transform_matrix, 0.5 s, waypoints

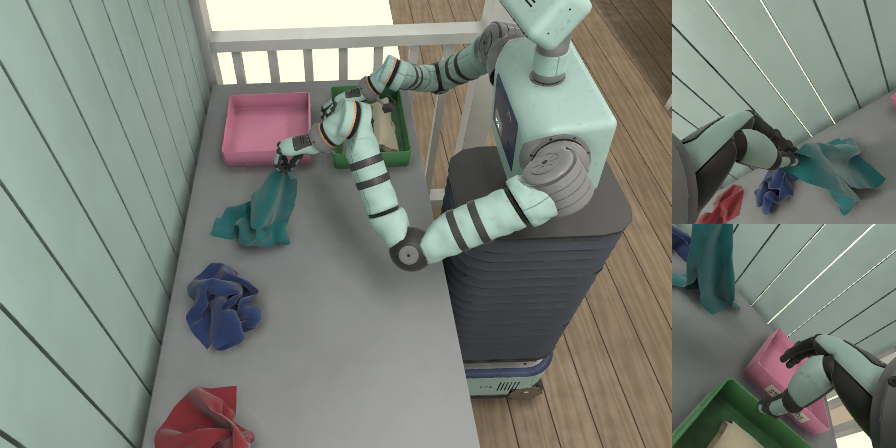R 468 -229 137, 26 0 -97, 97 0 26, 58, tips 13 4 105, 18 74 106, 4 75 106. L 589 62 254, 28 -15 -95, -95 -19 -25, 0, tips 13 -31 106, 19 -39 105, 3 -42 106. Base. Camera 483 920 1067, 0 -65 -76, -100 2 -2
right matrix: 0.002 0.965 0.262 0.468 1.000 -0.002 -0.002 -0.229 -0.001 0.262 -0.965 0.137; gripper: 0.058; thumb: 0.013 0.004 0.105; index: 0.018 0.074 0.106; middle: 0.004 0.075 0.106
left matrix: 0.145 -0.950 0.278 0.589 -0.971 -0.191 -0.145 0.062 0.191 -0.249 -0.950 0.254; gripper: 0.000; thumb: 0.013 -0.031 0.106; index: 0.019 -0.039 0.105; middle: 0.003 -0.042 0.106
base: 0.000 0.000 0.000

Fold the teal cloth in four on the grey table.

right matrix: 0.007 0.967 0.256 0.468 1.000 -0.008 0.001 -0.229 0.003 0.256 -0.967 0.137
left matrix: 0.048 -0.946 0.319 0.568 -0.997 -0.065 -0.043 0.072 0.062 -0.316 -0.947 0.325; thumb: 0.013 -0.042 0.103; index: 0.017 -0.035 0.103; middle: 0.003 -0.038 0.104
